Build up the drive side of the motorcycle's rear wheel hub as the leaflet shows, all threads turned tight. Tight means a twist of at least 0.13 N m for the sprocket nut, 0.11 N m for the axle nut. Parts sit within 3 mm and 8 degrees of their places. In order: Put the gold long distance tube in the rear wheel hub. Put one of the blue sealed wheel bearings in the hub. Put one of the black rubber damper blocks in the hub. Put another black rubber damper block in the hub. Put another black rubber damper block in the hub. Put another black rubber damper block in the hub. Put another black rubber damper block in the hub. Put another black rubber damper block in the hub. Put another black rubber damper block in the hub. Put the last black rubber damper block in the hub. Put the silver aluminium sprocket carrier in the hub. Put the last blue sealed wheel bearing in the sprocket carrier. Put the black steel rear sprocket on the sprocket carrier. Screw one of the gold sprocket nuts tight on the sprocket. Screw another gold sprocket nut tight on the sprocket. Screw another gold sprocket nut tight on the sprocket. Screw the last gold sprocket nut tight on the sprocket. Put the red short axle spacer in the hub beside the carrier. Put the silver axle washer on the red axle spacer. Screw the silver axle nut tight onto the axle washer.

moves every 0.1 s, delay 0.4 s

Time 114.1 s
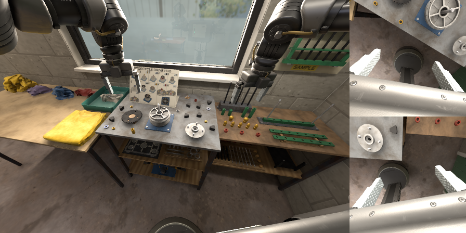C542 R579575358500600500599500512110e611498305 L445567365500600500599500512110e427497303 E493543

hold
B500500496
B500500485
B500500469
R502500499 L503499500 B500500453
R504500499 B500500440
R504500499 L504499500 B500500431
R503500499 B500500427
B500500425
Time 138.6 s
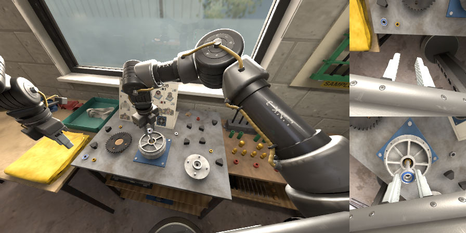C542 R470611344500600500563500577031e526522324 L399592313500600500592500462033e360510268 E493543

hold
hold
hold
R500504500
R500509499
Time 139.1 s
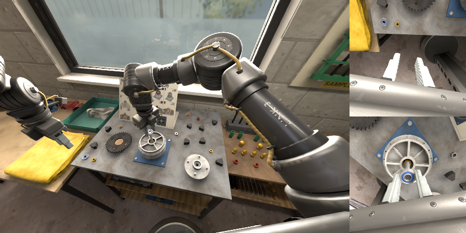C542 R470612344500600500563500577031e526523324 L399592313500600500592500462033e361510268 E493543

R500516499
R500520500
R500525500
R500525500
R501523500
R501518500
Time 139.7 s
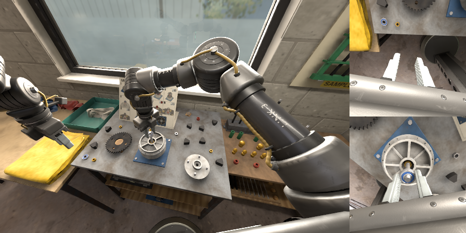C542 R470618344500600500563500577031e525527325 L399592313500600500592500462033e361510268 E493543

R500512500e498505500
R500507500
R500504500
R500503500500500500510
R500502500
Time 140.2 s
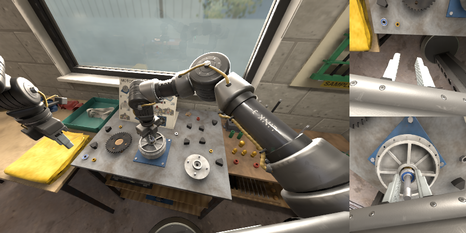C542 R469628344500600500563500577031e524534327 L399592313500600500592500462033e360510268 E493543

hold
hold
hold
hold
R500489499
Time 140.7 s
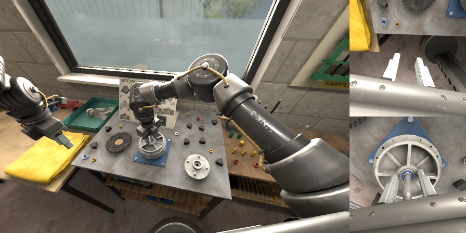C542 R469629344500600500563500577041e524535327 L399592313500600500592500462033e361510268 E493543

R500477499
R501460500
R503452500500499500509
R514454503500498500500
R527467505500496500500e527472501
R543489508500494499500e539483508
R552508510499491500500e545495513
R555521511499490500500
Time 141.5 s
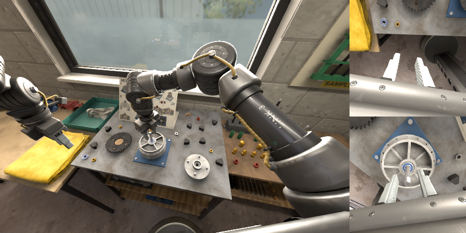C542 R471611345500600500562500578050e528523325 L399592313500600500592500462033e361510268 E493543

R555525511500490500500
R553526510500489500500
R554526509500489500500
R554526509500489500500e542510506
R554525510500489500500
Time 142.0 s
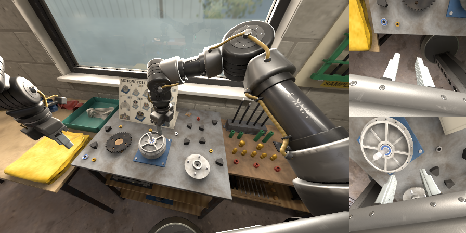C542 R494614349500600500551500586050e549520330 L399592313500600500592500462033e360510267 E493543

R553525510500489500500
R553525510500489500500
R552526510500490499500e542521500
R548526509500491499500
R537524506500494500500
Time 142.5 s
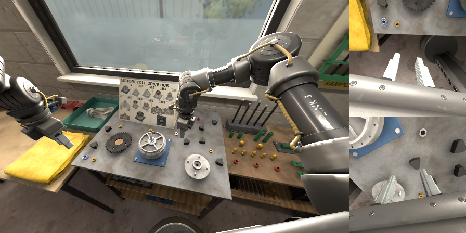C542 R521627354499600500534500594050e570526333 L399592313500600500592500462033e360510268 E493543

R525519505500496500500e520517499
R512512502
hold
hold
hold
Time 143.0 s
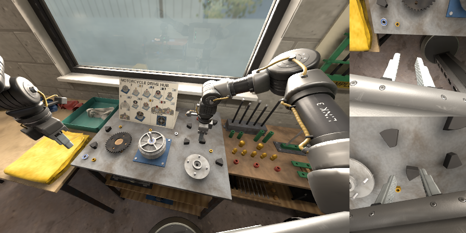C542 R541638357500600500521500598050e587535333 L399592313500600500592500462033e360510267 E493543

hold
R501502502500501500500
R502506503500502500500
R502512502
R501517501
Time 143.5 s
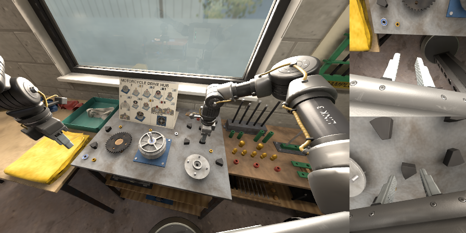C542 R543640358500600500520500598050e588537333 L399592313500600500592500462033e361510268 E493543

R500515500
R500511500
R500505500
R500502500
hold
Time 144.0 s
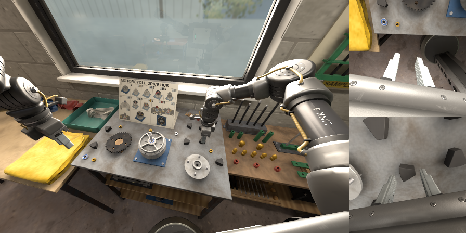C542 R543645359500600500522500598050e587541334 L399592313500600500592500462033e360510268 E493543

R500500500500500500460
R500500500500500500460
R500500500500500500460
R500500500500500500460
R500500500500500500466
hold
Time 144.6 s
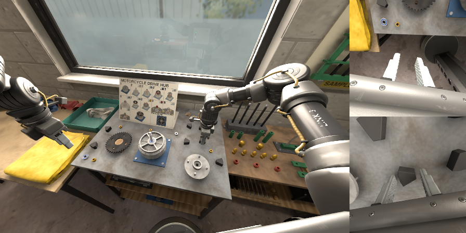C542 R543647359500600500522500598050e587542334 L399592313500600500592500462033e360510268 E493543

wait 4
R500495499
R499490498
R495485493501501500500
R490482486500502500500
R483479476500503500500
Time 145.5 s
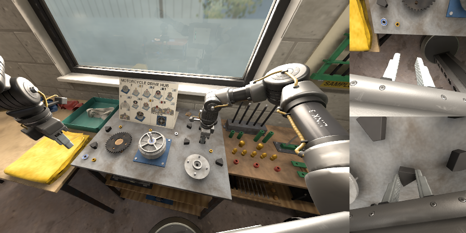C542 R543647359500600500522500598032e587542334 L399592313500600500592500462033e360510268 E493543

R478479469500504500500e492483499
R473481462500505500500
R471483459499505500500
R468485458499505500500
R466486458499506500500
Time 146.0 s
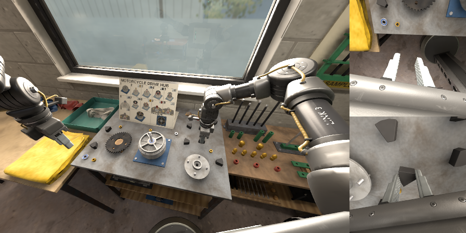C542 R537638350500600501526499597032e586536333 L399592313500600500592500462033e360510268 E493543

R463487461500506500500
R460487466500506500500e457489501
R456486475500506500500
R452486483499506500500
R449487493499506500500
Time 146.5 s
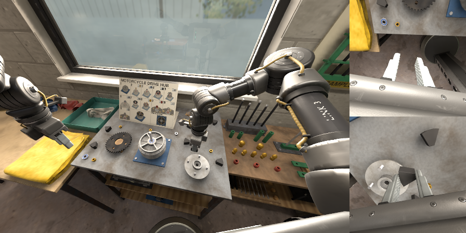C542 R523631332500600500534500594032e574531334 L399592313500600500592500462033e360510268 E493543

R449487502500506500500
R448487510500507501500e456493491
R449488514500506501500
R450489517500506500500
R450490518500505500500
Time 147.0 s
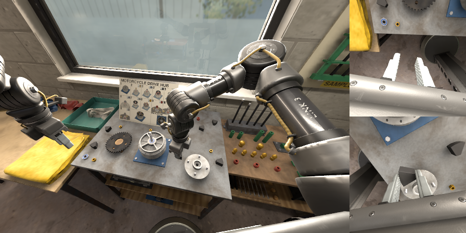C542 R500625323501600500543500590032e551527333 L399592313500600500592500462033e361510268 E493543

R454492519501505500500
R458495517501504501500
R470498512501503501500
R481500508
R491502504
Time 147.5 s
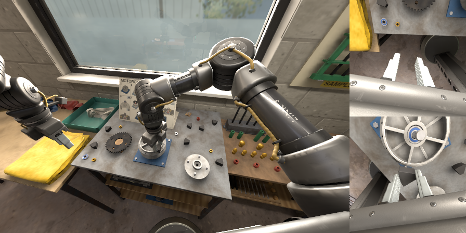C542 R475619331501600499552500585032e530526327 L399592313500600500592500462033e361510268 E493543

R497503502
hold
hold
hold
R500504499
